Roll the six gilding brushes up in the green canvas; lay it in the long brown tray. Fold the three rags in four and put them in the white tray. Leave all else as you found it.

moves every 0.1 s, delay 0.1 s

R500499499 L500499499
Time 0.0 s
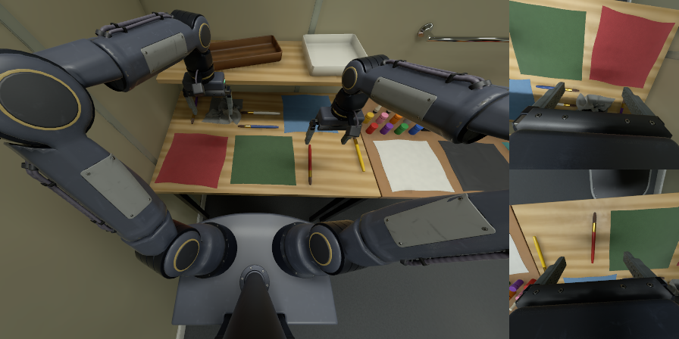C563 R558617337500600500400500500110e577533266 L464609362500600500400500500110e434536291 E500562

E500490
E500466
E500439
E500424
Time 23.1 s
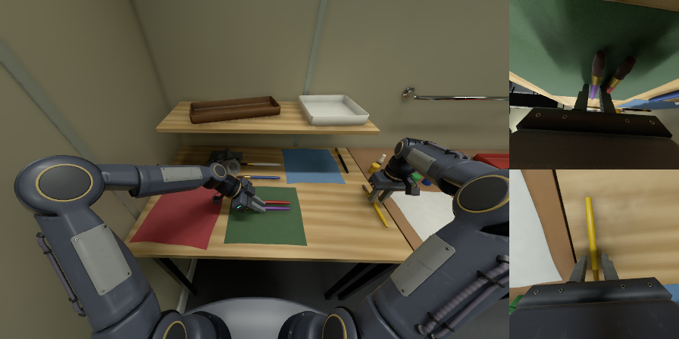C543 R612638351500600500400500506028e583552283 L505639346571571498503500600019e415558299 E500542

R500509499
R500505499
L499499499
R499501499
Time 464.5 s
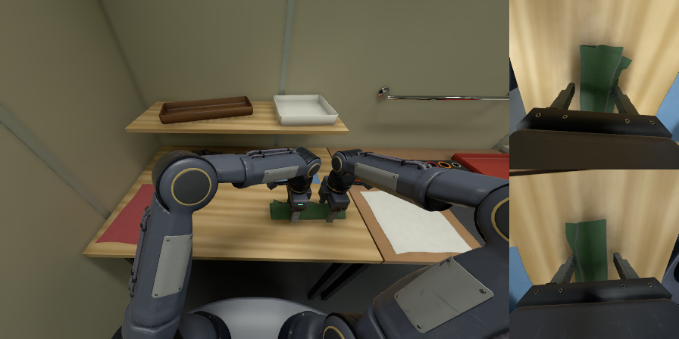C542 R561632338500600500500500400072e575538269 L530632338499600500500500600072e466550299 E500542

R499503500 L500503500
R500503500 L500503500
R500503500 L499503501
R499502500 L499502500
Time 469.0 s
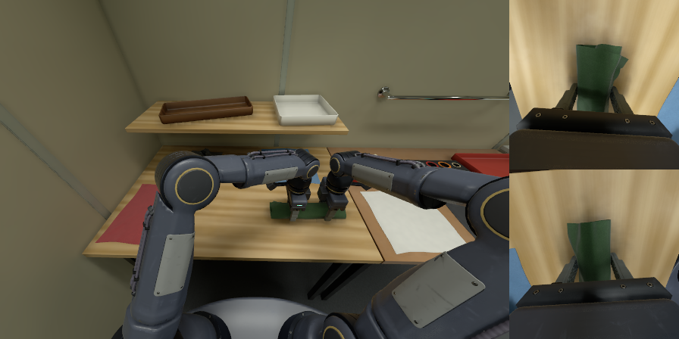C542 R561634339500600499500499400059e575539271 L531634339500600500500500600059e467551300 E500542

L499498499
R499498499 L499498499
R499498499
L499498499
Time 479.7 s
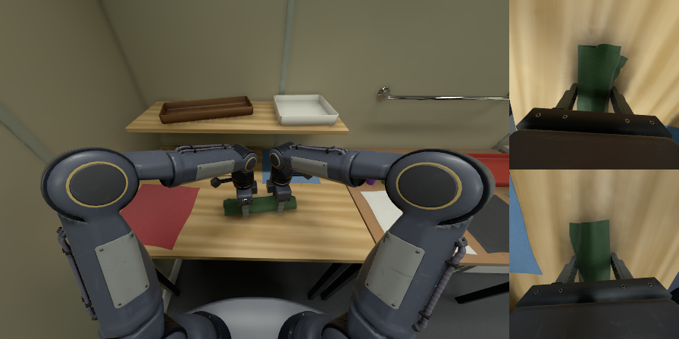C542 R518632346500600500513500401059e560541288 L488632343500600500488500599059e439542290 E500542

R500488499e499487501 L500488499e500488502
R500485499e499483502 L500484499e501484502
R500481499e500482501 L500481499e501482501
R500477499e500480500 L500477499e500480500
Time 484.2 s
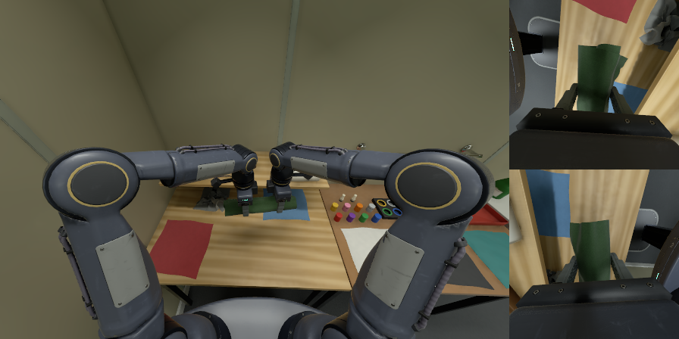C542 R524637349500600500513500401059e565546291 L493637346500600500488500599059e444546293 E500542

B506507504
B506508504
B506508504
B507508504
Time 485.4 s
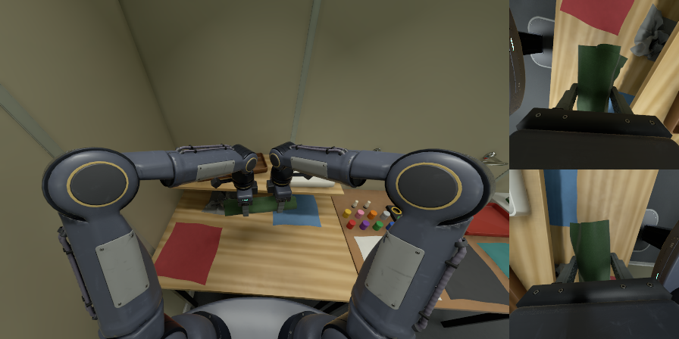C542 R520634348500600500513500401059e562543290 L490634345500600500487500599059e441543292 E500542

hold
B501501500
B502502501
B502503502
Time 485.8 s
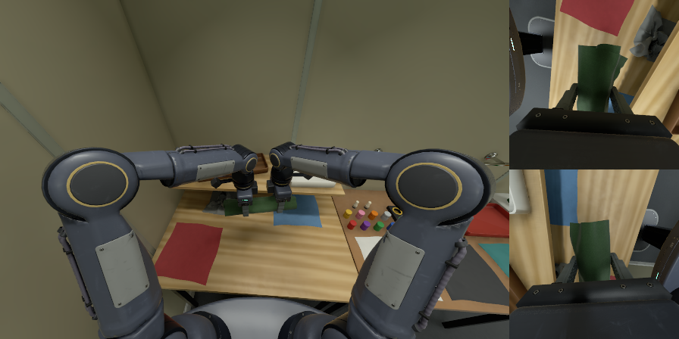C542 R521636349500600500513500401059e562545291 L490636346500600500487500599059e441546293 E500542

B503504502
B504506503
B505507503
B506507504
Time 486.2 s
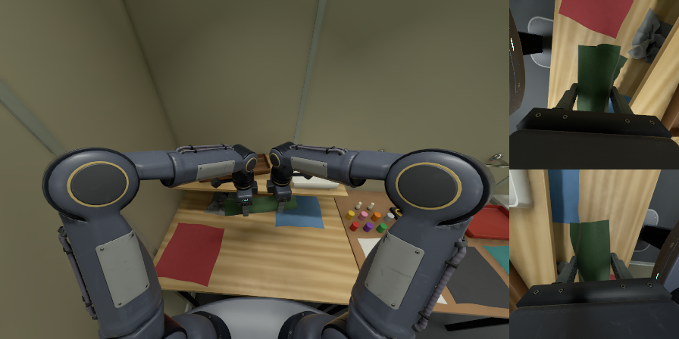C541 R521628355500600500513500401059e561536297 L490628352500600500488500599059e440537299 E500542

B506507504
B506508504
B506508504
B507508504
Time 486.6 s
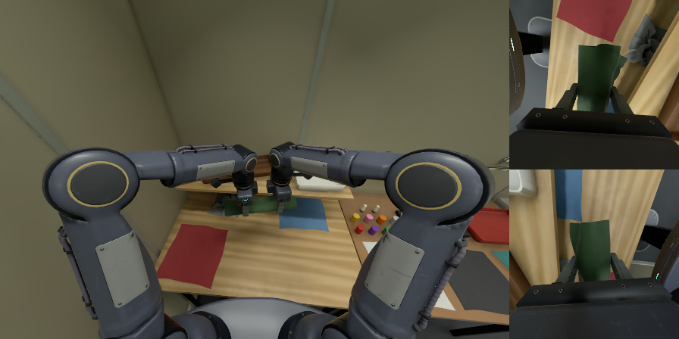C542 R520634348500600500513500401059e561543290 L489634344500600500487500599059e440544292 E500542

B506508504
B506508504
B505507503
B505506503
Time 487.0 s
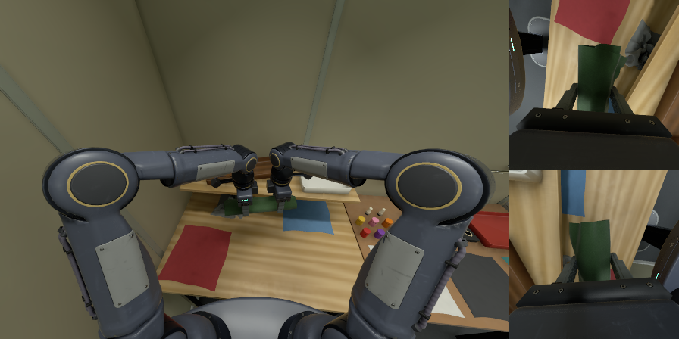C541 R521633351500600500513500401059e562542292 L490633347500600500488500599059e441542295 E500542

L500499499 B504505503
B503504502
hold
B501501500
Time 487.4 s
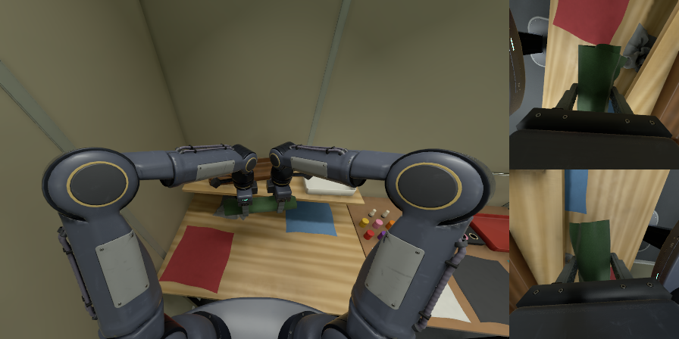C542 R521634348500600500513500401059e562543289 L490634344500600500487500599059e441544291 E500542

hold
B501501501
B502503502
B503504502
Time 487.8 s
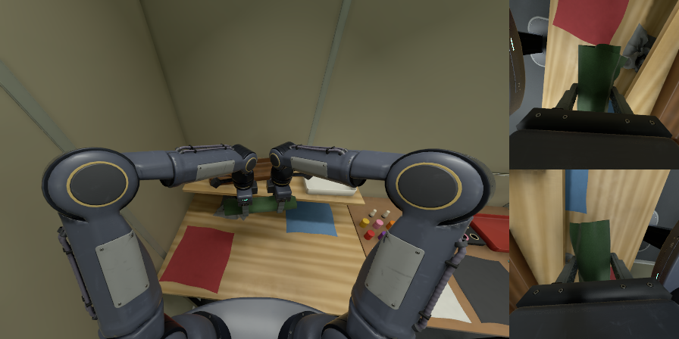C542 R518634348500600500514500401059e559543290 L487634344500600500487500599059e438544291 E500542

B504505502
B505506503
B506507504
B506508504
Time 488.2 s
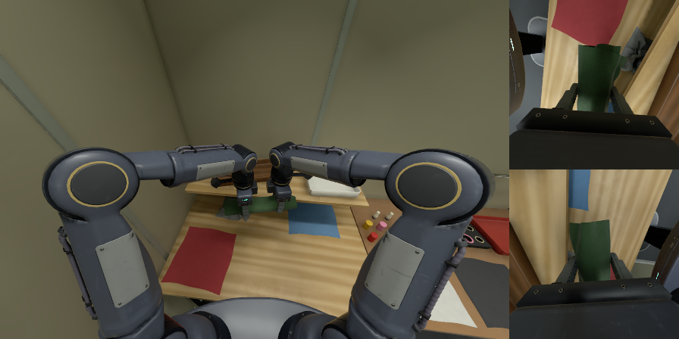C542 R523634349500600500513500401059e564543290 L492634346500600500488500599059e443544293 E500542

B506508504
B506508504
B506508504
B506508504
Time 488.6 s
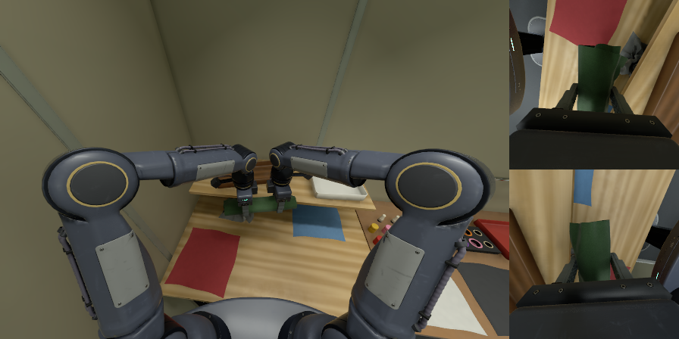C542 R521634349500600500513500401059e563543291 L490634345500600500487500599059e441544292 E500542

B506507504
B506507503
B505506503
B504505503
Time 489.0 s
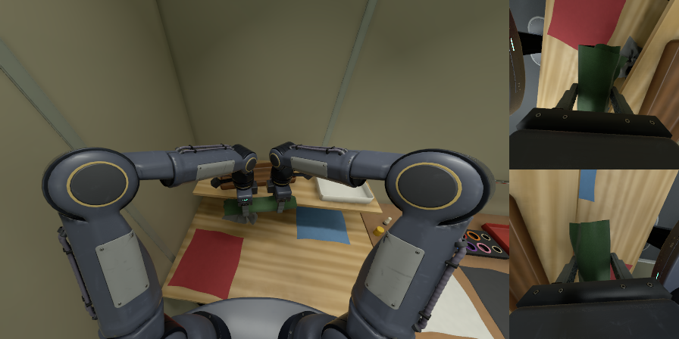C543 R520636350500600500513500401059e561545291 L489636347500600500488500599059e440546294 E500542

B503504502
B502503501
hold
B501501501
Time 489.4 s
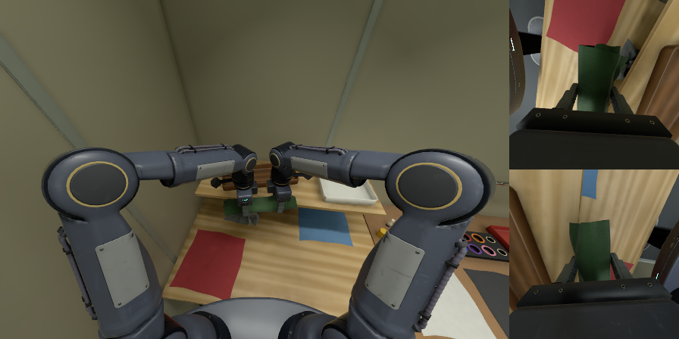C542 R524637353500600500513500401059e566546294 L493637349500600500487500599059e445547296 E500542

B502503501
B503504502
B503504502
hold
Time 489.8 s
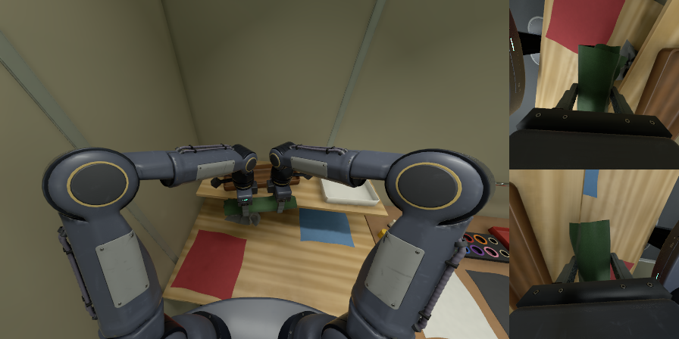C542 R520634348500600500514500401059e562543290 L490634345500600500487500599059e441543292 E500542

hold
hold
hold
hold
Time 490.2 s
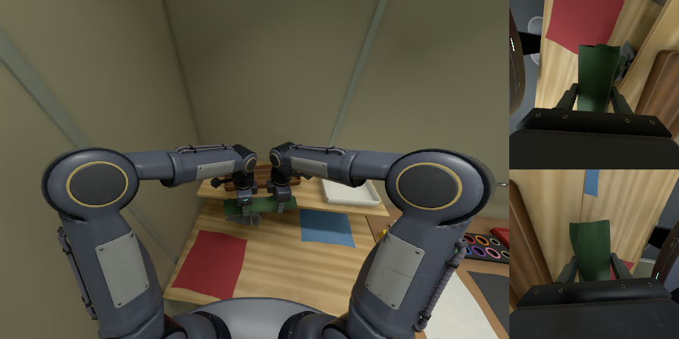C542 R522638350500600500513500401059e563547291 L491638346500600500487500599059e442548293 E500542

R500499502 L500499502
R500499504 L500499504
R500499507 L500499507
R501498509 L500498509
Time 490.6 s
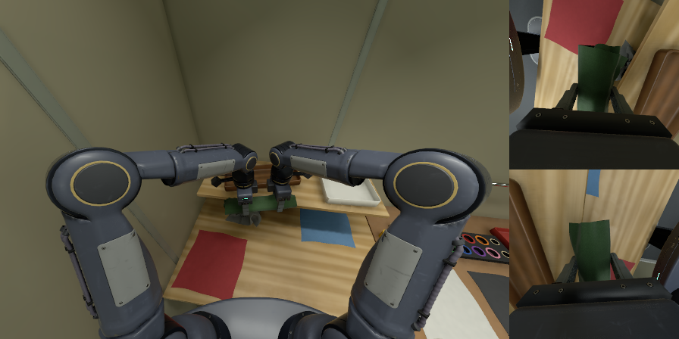C542 R522638351500600500513500401059e563547292 L491638348500600500487500599059e443548294 E500542

R501498512 L501498513
R501498516 L501498516
R501498519 L501498519
R502498521501500500497 L501499521501500500497
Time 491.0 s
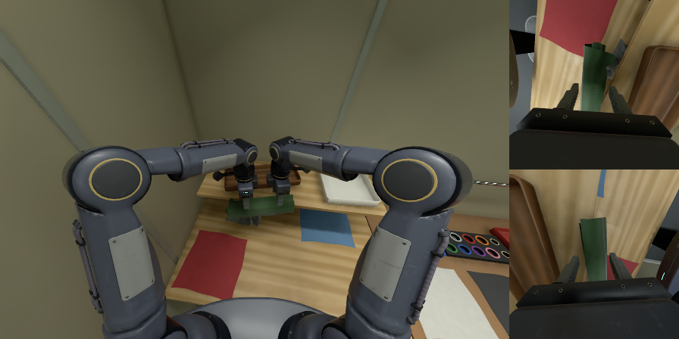C542 R523637359500600500513500401057e562550297 L492637355500600500487500599057e445551299 E500542

R501498523 L501498523
R501498523 L501498522
R501499522 L502499522500500500497
R501500517 L501499517
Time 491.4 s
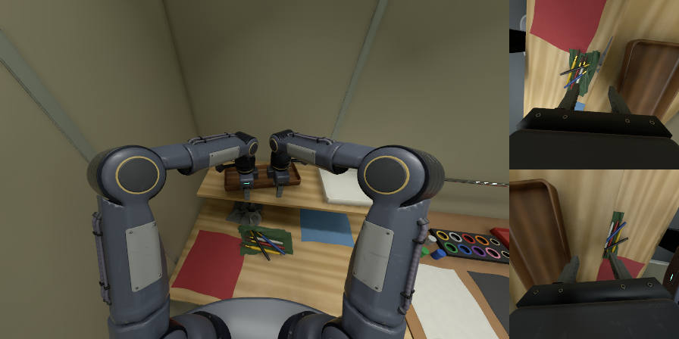C542 R523637369500600500513500401054e559554303 L492637365500600500487500599051e448555305 E500542

R501499507501500500497 L501499507501500500497
R500498500 L500499500
R499499498500500500497 L500499498500500500497
hold
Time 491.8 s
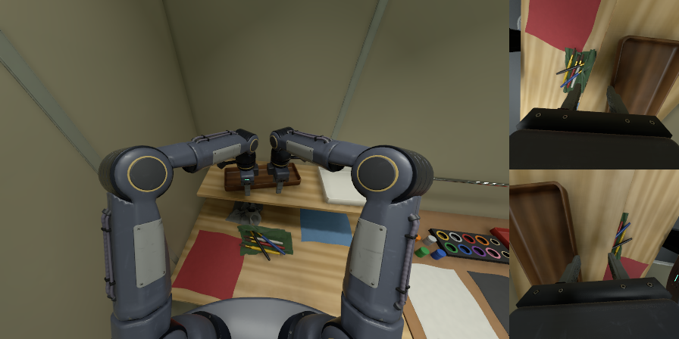C542 R523637371500600501513501401048e559555304 L492637367500600501487499599045e448556306 E500542

R500500499500500500497 L500500499500500500497
hold
R500499498501500500497 L500498498500500500497
L500499499
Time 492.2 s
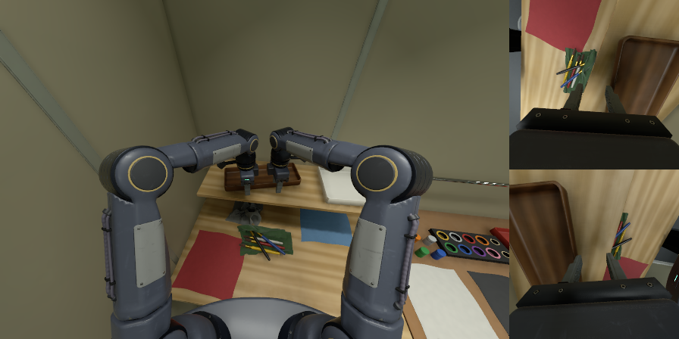C542 R523637371500600501513501401042e559555304 L493637367500600501487499599039e448556306 E500542

R500499499500500500497 L500500499500500500497
hold
R500499499500500500497 L500499499500500500497
hold
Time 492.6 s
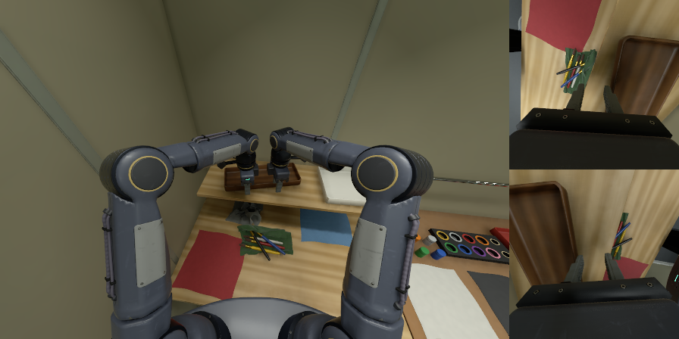C542 R524637371500600501513501401036e559555304 L493637367500600500487500599033e448556306 E500542

R500499499500500500497 L500499499500500500497
hold
R500500499500500500497 L500500499500500500497
hold
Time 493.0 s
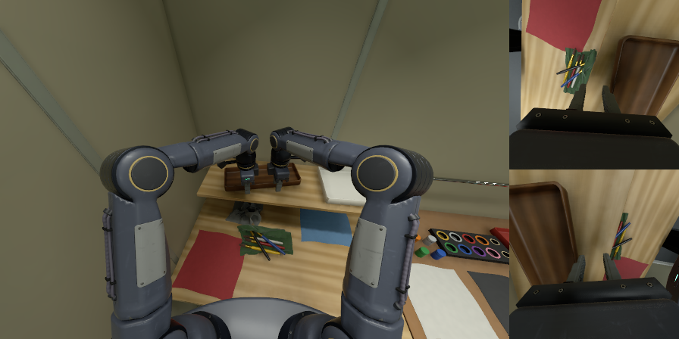C542 R524637371500600501513501401030e559555304 L493637367500600500487500599027e448556306 E500542

R499499498500500500497 L500499499500500500497
R499499498
R500499499501500500497 L499499498500500500497
hold
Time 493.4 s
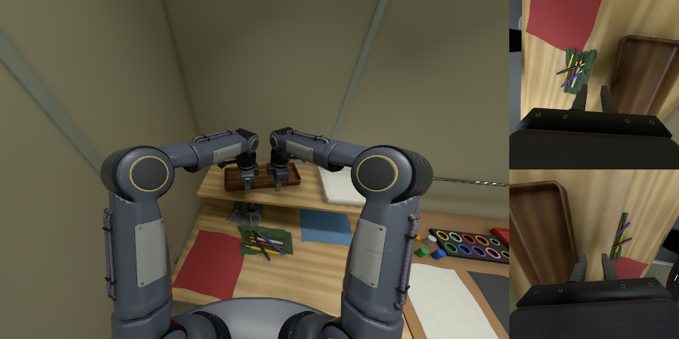C542 R523637371500600501513501401024e559555304 L493637367500600500487500599021e448556306 E500542

R500499499500500500497 L500499499500500500497
hold
R500499499500500500497 L500500499501500500497
hold
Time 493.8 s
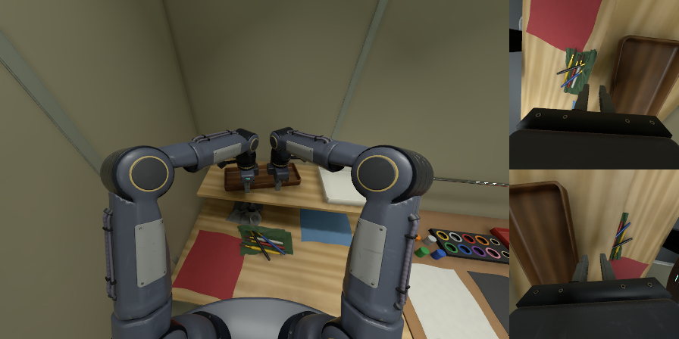C542 R523637371500600501513501401018e559555304 L493637367500600500487500599015e448556306 E500542

R500499498500500500497 L500499498500500500497
L500499499
R500500499500500500497 L500499499500500500497
hold
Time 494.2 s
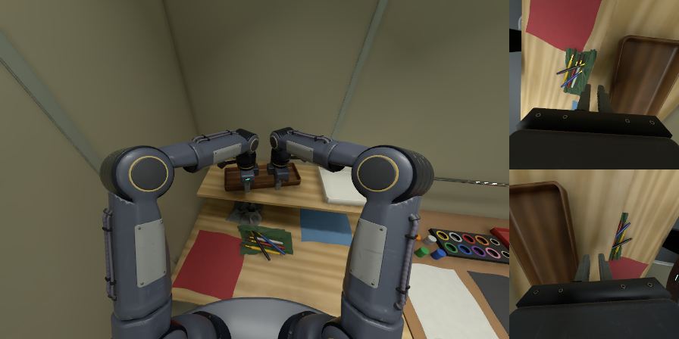C542 R524637371500600501513501401012e559555304 L493637367500600500487500599009e448556306 E500542

R500499499500500500497 L500499499500500500497
hold
R499499499500500500497 L500500499500500500497
hold
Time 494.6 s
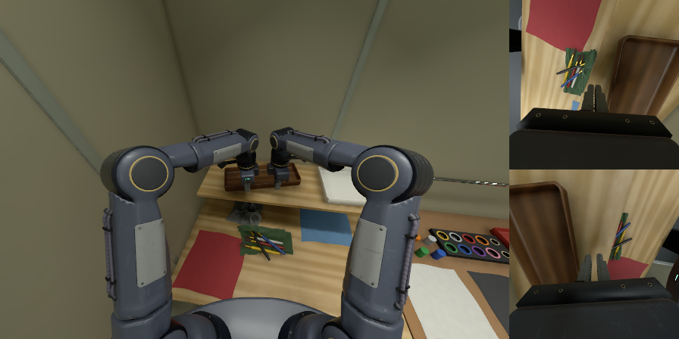C542 R524637371500600501513501401003e559555304 L493637367500600500487500599000e449556306 E500542

R499499498500500500531 L499499498500500500530
R499495493 L496496495
R498490488 L493492492
R496485483501501500500 L489488488
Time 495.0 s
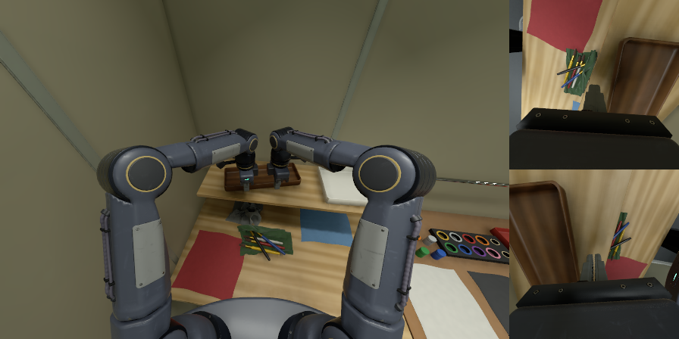C542 R523636369500600501513501401009e559554303 L492636366500600500487500599000e448555305 E500542

R494483481500504500500 L485486486
R492484480500510500500 L481486486500501500500
R491486481500515500500 L479487487500502500500
R490487483500518500500 L478488488500502500500
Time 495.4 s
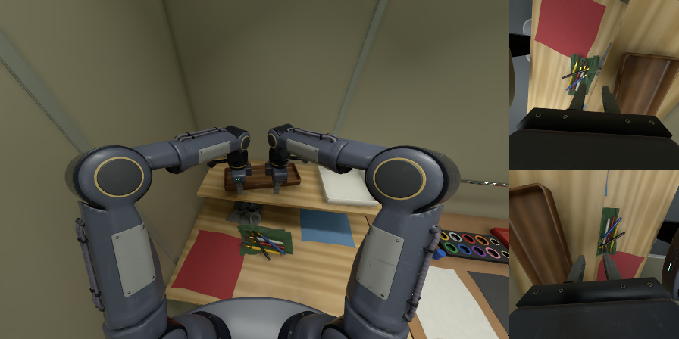C542 R520628361500600502500502400034e560549295 L484630360500600500488500599030e441550298 E500542

R489488484499518500500 L477488489500502500500
R487489484499518500500 L475488490500503500500
R486490485500518500500 L475488490500503500500
R485491486500518500500 L475490491500502500500
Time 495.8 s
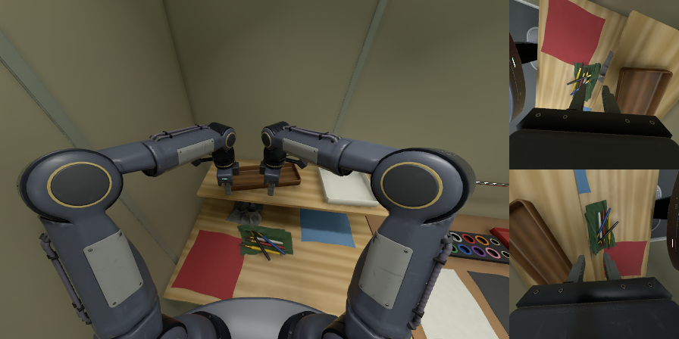C542 R515624355500600501476501403034e558547292 L475626357500600501492499600030e436548292 E500542

R485491488500518500500 L474491492500502500500
R483492490500518500500 L471491493500503500500
R482493491500518501500 L471492494499503500500
R482495493500517501500 L472493495499502500500
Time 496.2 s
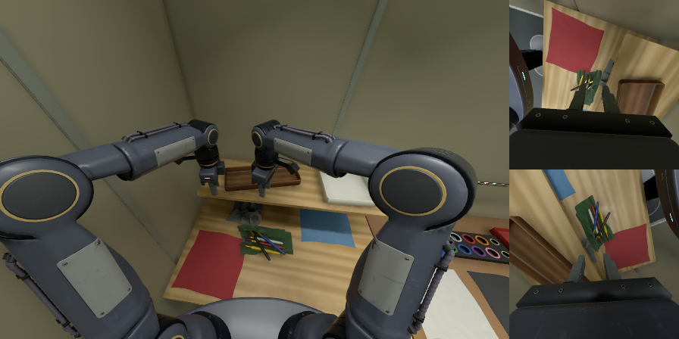C542 R507621350500600501448501415034e554545289 L461621354500600500496500600030e429546284 E500542

R484497495500515500500 L474495497500502501500
R485498497499513500500 L477496498500502501500
R488498498500510500500 L482497498500502500500
R492499499500506500500 L488498499
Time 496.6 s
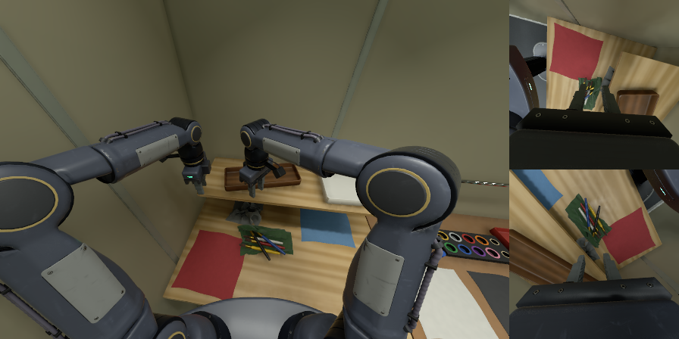C542 R501620349500600500432500426034e550545290 L452620353500600500499500600030e426545281 E500542

R495499499500504500500 L493498499
hold
hold
R501500499
